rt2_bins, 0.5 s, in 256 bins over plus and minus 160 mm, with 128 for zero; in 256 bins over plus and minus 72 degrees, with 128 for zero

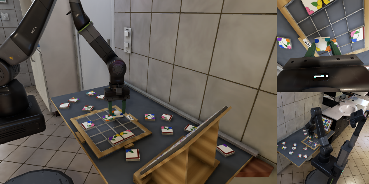R 467 -233 75, 0 0 -100, -94 34 0, 51. Base. Camera 98 -869 500, 56 72 -40, 80 -60 4

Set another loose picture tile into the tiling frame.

0 111 118 111 129 128 161 149 128 128 128
